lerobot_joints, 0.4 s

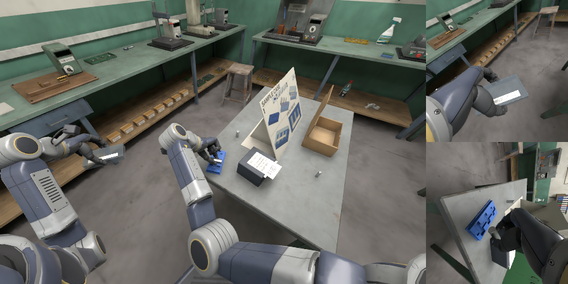R joints -61 56 38 57 -75 -96 18, 508 9 67, -24 -56 -80, 97 -21 -14, 6, tips 15 32 124, 15 62 125, 6 45 62, -10 43 56, -22 42 51. L joints 57 35 -15 104 36 -100 9, 462 418 142, 16 -33 -93, -91 -42 0, 61, tips 14 -8 124, 24 -84 125, 6 -85 125, -10 -43 55, -22 -42 51. Torso joints 553. Base. Camera 114 6 594, 69 2 -73, 3 -100 0
{"right_j1.pos": -60.7, "right_j2.pos": 55.7, "right_j3.pos": 37.9, "right_j4.pos": 56.7, "right_j5.pos": -75.5, "right_j6.pos": -95.8, "right_j7.pos": 18.5, "right_grip.pos": 6, "right_thumb_x.pos": 15.2, "right_thumb_y.pos": 32.2, "right_thumb_z.pos": 124.0, "right_index_x.pos": 15.3, "right_index_y.pos": 61.6, "right_index_z.pos": 125.5, "right_middle_x.pos": 6.4, "right_middle_y.pos": 45.2, "right_middle_z.pos": 62.4, "right_ring_x.pos": -10.0, "right_ring_y.pos": 43.2, "right_ring_z.pos": 55.6, "right_little_x.pos": -21.8, "right_little_y.pos": 41.6, "right_little_z.pos": 50.9, "left_j1.pos": 57.0, "left_j2.pos": 35.0, "left_j3.pos": -14.9, "left_j4.pos": 104.1, "left_j5.pos": 36.4, "left_j6.pos": -100.1, "left_j7.pos": 9.2, "left_grip.pos": 64, "left_thumb_x.pos": 13.9, "left_thumb_y.pos": -8.1, "left_thumb_z.pos": 124.1, "left_index_x.pos": 23.6, "left_index_y.pos": -84.0, "left_index_z.pos": 125.0, "left_middle_x.pos": 6.2, "left_middle_y.pos": -84.7, "left_middle_z.pos": 125.3, "left_ring_x.pos": -9.9, "left_ring_y.pos": -43.3, "left_ring_z.pos": 55.5, "left_little_x.pos": -21.7, "left_little_y.pos": -41.5, "left_little_z.pos": 51.0, "t1.pos": 552.5, "forward.pos": 0.0, "left.pos": 0.0, "turn_left.pos": 0.0}

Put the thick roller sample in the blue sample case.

{"right_j1.pos": -59.9, "right_j2.pos": 55.8, "right_j3.pos": 38.0, "right_j4.pos": 52.4, "right_j5.pos": -74.7, "right_j6.pos": -94.3, "right_j7.pos": 22.5, "right_grip.pos": 0, "right_thumb_x.pos": 15.9, "right_thumb_y.pos": 44.6, "right_thumb_z.pos": 120.3, "right_index_x.pos": 17.2, "right_index_y.pos": 48.6, "right_index_z.pos": 120.7, "right_middle_x.pos": 6.3, "right_middle_y.pos": 45.2, "right_middle_z.pos": 62.3, "right_ring_x.pos": -10.1, "right_ring_y.pos": 43.5, "right_ring_z.pos": 55.4, "right_little_x.pos": -21.4, "right_little_y.pos": 41.6, "right_little_z.pos": 50.9, "left_j1.pos": 57.0, "left_j2.pos": 35.0, "left_j3.pos": -14.9, "left_j4.pos": 104.1, "left_j5.pos": 36.5, "left_j6.pos": -100.1, "left_j7.pos": 9.2, "left_grip.pos": 49, "left_thumb_x.pos": 15.9, "left_thumb_y.pos": -22.1, "left_thumb_z.pos": 123.1, "left_index_x.pos": 23.5, "left_index_y.pos": -76.7, "left_index_z.pos": 125.4, "left_middle_x.pos": 6.1, "left_middle_y.pos": -78.3, "left_middle_z.pos": 124.4, "left_ring_x.pos": -10.0, "left_ring_y.pos": -43.6, "left_ring_z.pos": 55.3, "left_little_x.pos": -21.2, "left_little_y.pos": -41.1, "left_little_z.pos": 51.8, "t1.pos": 552.6, "forward.pos": 0.1, "left.pos": -0.1, "turn_left.pos": 0.0}
